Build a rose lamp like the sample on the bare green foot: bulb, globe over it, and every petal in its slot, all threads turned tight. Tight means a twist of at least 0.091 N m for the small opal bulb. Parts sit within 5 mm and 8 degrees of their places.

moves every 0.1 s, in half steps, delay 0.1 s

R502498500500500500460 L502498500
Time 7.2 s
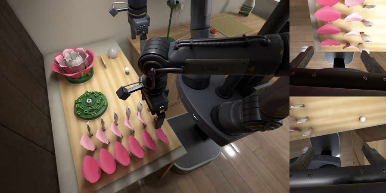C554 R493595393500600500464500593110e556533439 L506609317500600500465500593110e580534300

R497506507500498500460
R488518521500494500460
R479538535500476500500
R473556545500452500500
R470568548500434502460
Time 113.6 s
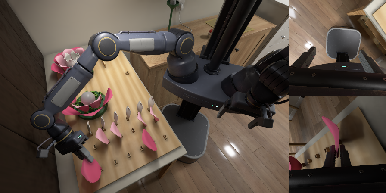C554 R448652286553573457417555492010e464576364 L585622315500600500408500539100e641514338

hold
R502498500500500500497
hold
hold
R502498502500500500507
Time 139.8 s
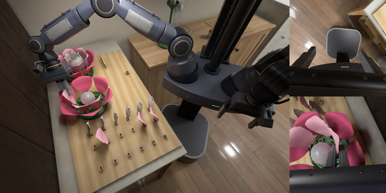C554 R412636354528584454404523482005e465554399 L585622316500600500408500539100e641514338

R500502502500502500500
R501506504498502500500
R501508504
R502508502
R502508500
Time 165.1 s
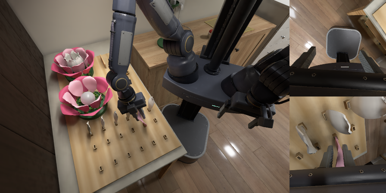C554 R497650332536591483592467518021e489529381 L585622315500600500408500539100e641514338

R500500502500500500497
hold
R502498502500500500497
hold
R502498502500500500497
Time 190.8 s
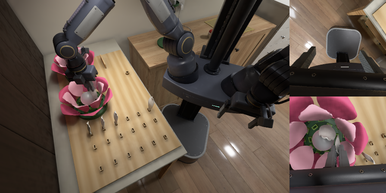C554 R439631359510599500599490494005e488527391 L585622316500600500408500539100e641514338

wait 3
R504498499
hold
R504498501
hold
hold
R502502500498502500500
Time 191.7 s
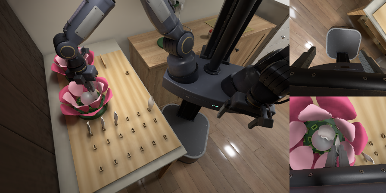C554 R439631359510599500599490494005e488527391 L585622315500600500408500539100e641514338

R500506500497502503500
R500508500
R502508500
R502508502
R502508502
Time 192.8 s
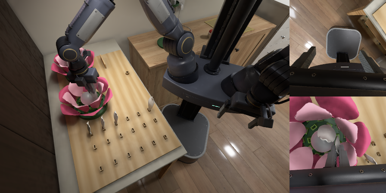C554 R439635358509600498599491494005e487528391 L585622316500600500408500539100e641514338

R502506502500500500518
hold
R502500502
hold
hold
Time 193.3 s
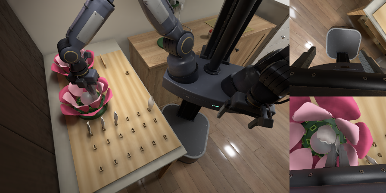C554 R439637359509600498599491494009e487529390 L585622315500600500408500539100e641514338

hold
hold
hold
hold
hold
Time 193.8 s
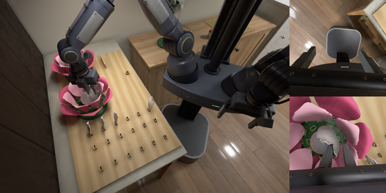C554 R439637359509600498599491494023e487529390 L585622315500600500408500539100e641514338

R502494500
R500480500
R500464500
R503446495500498500500
R508436482498494502500
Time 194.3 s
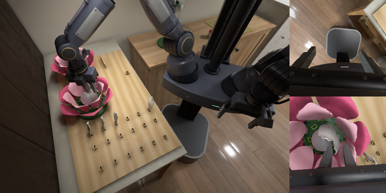C554 R439632358509600498599491494023e488527391 L585622315500600500408500539100e641514338

R528458449496476511500
R548492420496458519500
R558510403495448524500
R557514404495448524500
R549518415498456521500
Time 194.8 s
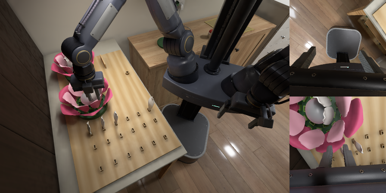C554 R447626343498600496598503521023e494523390 L585622315500600500408500539100e641514338

R540524432500468516500
R522530460500484508500
R507532486
R498520500e487510495
hold
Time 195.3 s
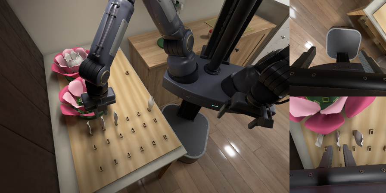C554 R455634328487599494589514544023e495525382 L585622315500600500408500539100e641514338

hold
hold
R502512500
R500528500
R498540498
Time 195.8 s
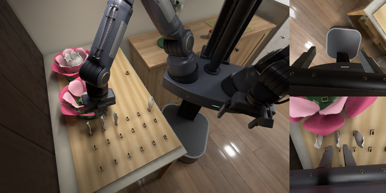C554 R455636327487599494589514544023e493526382 L585622316500600500408500539100e641514338

R498544498
R498536498
R498522500500500500497
R500510502
hold
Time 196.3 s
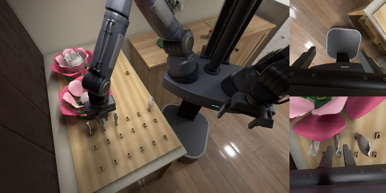C554 R454645327487599494589514544023e490530376 L585622315500600500408500539100e641514338

R502498502498500500497
hold
R500498502500500500497
hold
R502498500500500500497
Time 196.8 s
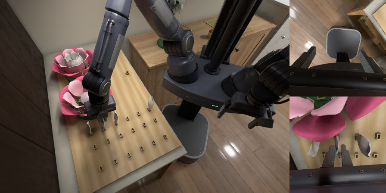C554 R454646327487599494589514544014e489530376 L585622315500600500408500539100e641514338

hold
R502498502500500500497
hold
R502498502500500500497
hold
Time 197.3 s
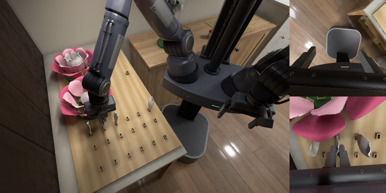C554 R454646327488599494589514544007e489530376 L585622315500600500408500539100e641514338

hold
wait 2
R500496500500500502507
R500486500
R500472502
R500462502
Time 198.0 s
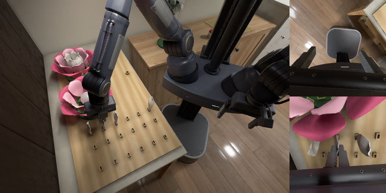C554 R454645327487599494589514544005e490530376 L585622315500600500408500539100e641514338

R500454502498498500500
R500428502500494500500
R495400507502488500500
R483384516502478498500
R466384530502472498500
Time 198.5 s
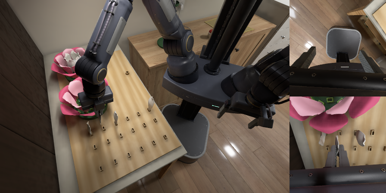C554 R453628327487599494587514548005e495524385 L585622315500600500408500539100e641514338

R439404550503468497500
R419438569503466497500
R405476578502466498500
R401508581502466498500
R426556562502470498500
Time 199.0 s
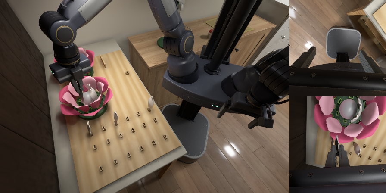C554 R435608341492599492569511571005e496522395 L585622315500600500408500539100e641514338

R454590541502476500500e449536493
R478594521502484502500
R495574507
R504548501
R504530501498500500500
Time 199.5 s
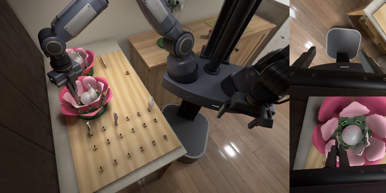C554 R423627351495600492555509583005e484530392 L585622315500600500408500539100e641514338

R502512502
hold
R504498499
hold
hold
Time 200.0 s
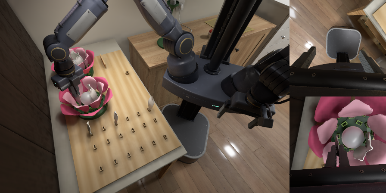C554 R424631351495599492555510583005e483531392 L585622316500600500408500539100e641514338

hold
R502502502502500500500
R503506503502498498500
R502508502
R502508502500500500500
R502508502
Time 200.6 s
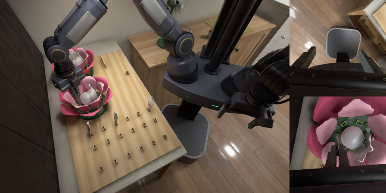C554 R424633351496600492555509583005e482532391 L585622315500600500408500539100e641514338

R502506502
hold
R502500502
hold
hold
R502504502
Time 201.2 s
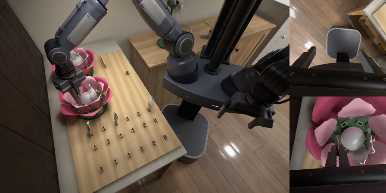C554 R424634351496600492555509583005e482533391 L585622316500600500408500539100e641514338

R502510502
R502510502
R502506502500500500518
hold
hold
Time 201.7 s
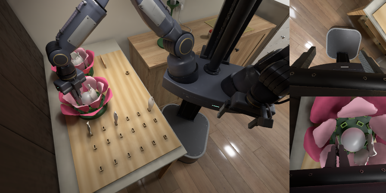C554 R424637351496600493555508583005e481534390 L585622315500600500408500539100e641514338

hold
hold
hold
hold
hold
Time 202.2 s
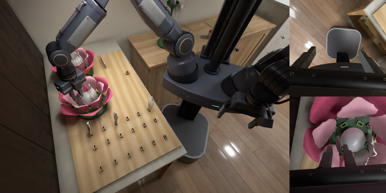C554 R424637351496600493555508583023e481534390 L585622315500600500408500539100e641514338

hold
hold
R502494502
R504480501
R504464501
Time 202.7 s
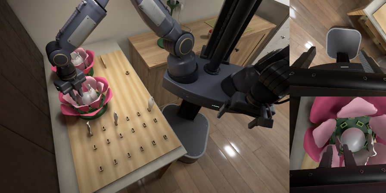C554 R424636351496600493555508583023e481534390 L585622315500600500408500539100e641514338

R510444498500502500500
R517436486500506502500
R534460451498524502500
R550492419498542502500
R558510401497552505500
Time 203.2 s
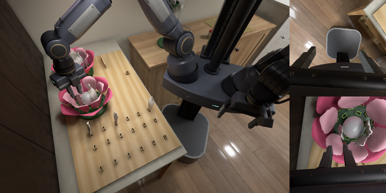C554 R429625344494600492565510575023e487528391 L585622316500600500408500539100e641514338

R556514402497554507500
R551518415497546505500
R542524431497532503500
R522530460497518503500
R505532487e488516484
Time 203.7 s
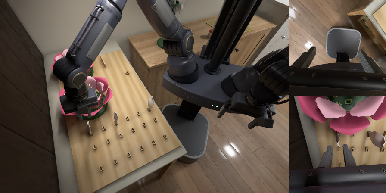C554 R441630322487599494588514545023e491529377 L585622315500600500408500539100e641514338

R500522500
hold
hold
hold
R500512500
R498528500
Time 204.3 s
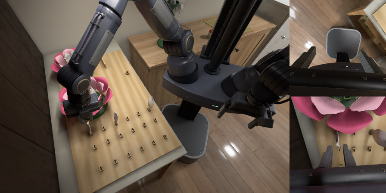C554 R441634321487599494589515544023e489531375 L585622316500600500408500539100e641514338

R496540499
R496542499
R498536498
R500524500500500500497
R500510500
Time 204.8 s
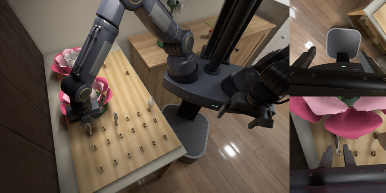C554 R440644320487599494589514544023e486536370 L585622315500600500408500539100e641514338

hold
hold
R502498502500500500497
hold
R502498502500500500497
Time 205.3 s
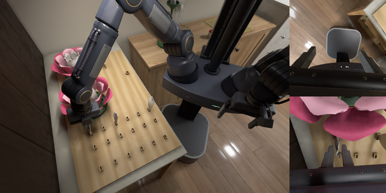C554 R440646320487599494589514544017e485536369 L585622315500600500408500539100e641514338

hold
R502498502500500500497
hold
R502498502498500500497
hold
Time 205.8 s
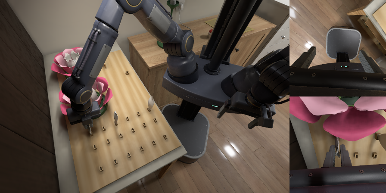C554 R440646320487599494589514544011e485536369 L585622315500600500408500539100e641514338

R500498502500500500497
hold
hold
hold
R502496500
R502486500500500500507
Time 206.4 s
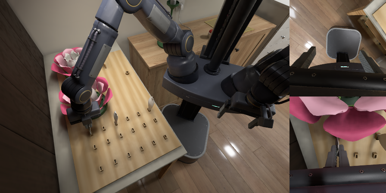C554 R440646320487599494589514544005e485536370 L585622315500600500408500539100e641514338

R502474500
R500466502
R500458502498498502500
R501438504500486500500
R503420505504470499500
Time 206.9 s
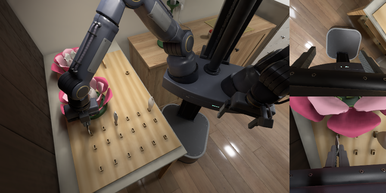C554 R440639320487599493588514544005e487534372 L585622315500600500408500539100e641514338

R501408514505448497500
R501408524507430496500
R496414540505422497500
R493426553503420497500
R491444570503420497500
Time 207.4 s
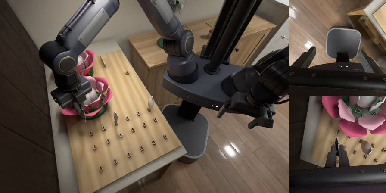C554 R439617325493599493555510583005e491527384 L585622315500600500408500539100e641514338

R489462580503420497500
R486492583502418498500
R486524577500418498500
R486562558500424498500
R491584535498438498500
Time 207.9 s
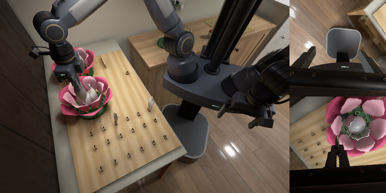C554 R435611345501600492484508598005e492524396 L585622316500600500408500539100e641514338

R496586519498460498500e461528500
R498564511498484500500
R501542506
R502524502
R502510502
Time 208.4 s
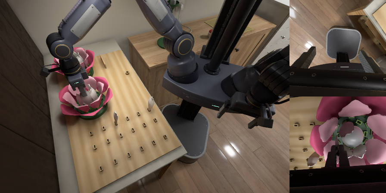C554 R434630350505599491456510589005e484530396 L585622316500600500408500539100e641514338

hold
hold
hold
R502502502502500500500
R502506502
R502508502
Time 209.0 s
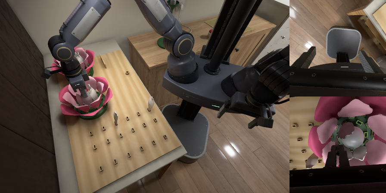C554 R434632350505600492456510589005e483531396 L585622316500600500408500539100e641514338

R502508502
R502508502
R502508502
hold
hold
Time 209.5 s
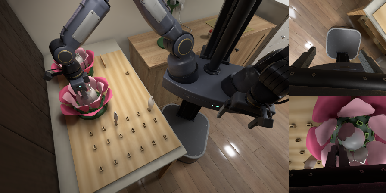C554 R434634350505600492456509589005e482532395 L585622316500600500408500539100e641514338

hold
R502504502
R502510502
R502510502
R502506502500500500518
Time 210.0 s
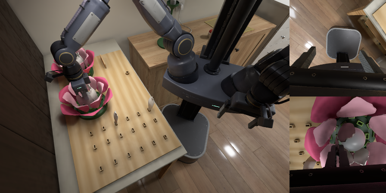C554 R434636350505600492456509589005e482532395 L585622315500600500408500539100e641514338

R502502502
hold
hold
hold
hold
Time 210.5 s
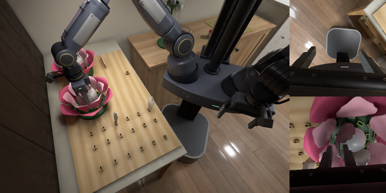C554 R434637351505600492456509589023e481533395 L585622315500600500408500539100e641514338

hold
hold
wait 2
R502494502
R502478502
R504458501500498502500
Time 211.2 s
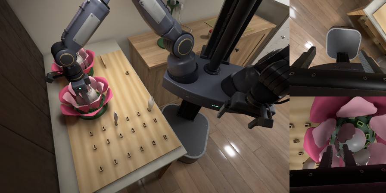C554 R434637351505600492456509589023e481533395 L585622315500600500408500539100e641514338

R518444496500488502500
R535440490499474504500
R549462483500452510500
R558488477499430515500
R562504474501418514500
